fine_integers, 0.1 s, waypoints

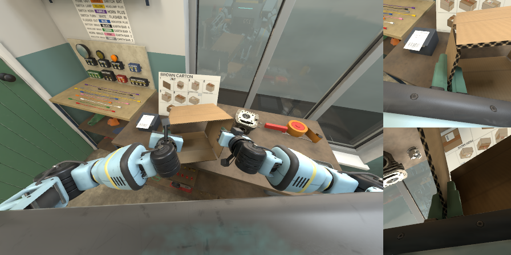R 475 -167 225, 90 9 -42, 5 95 30, 3. L 467 88 239, 89 13 -43, -1 -94 -33, 3. Base. Head -3 47. Camera 105 -4 652, 68 -3 -74, -5 -100 0
47457,-16656,22453,2373,20005,2736,320,46741,8751,23942,-24297,2697,-14950,301,0,0,0,-462,8289

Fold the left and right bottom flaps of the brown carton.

48888,-15566,27505,-1181,22638,1330,417,47012,9421,28960,-27585,-1290,-12492,346,-17,98,4,-464,8265
